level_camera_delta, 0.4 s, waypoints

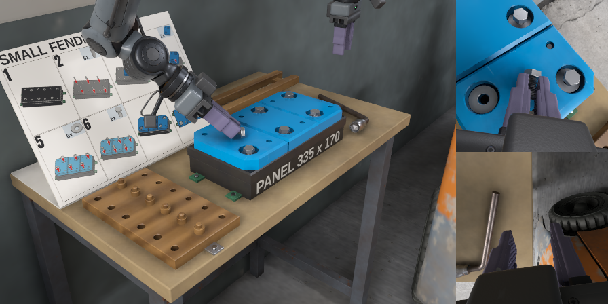R 298 399 1289, 0 100 0, 54 0 84, 40. L 1 424 863, 73 68 3, 4 0 -100, 10. Base. Camera 511, -1 48 88, 100 1 0

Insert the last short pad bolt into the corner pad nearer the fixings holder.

L500500500500500500521 B500500500
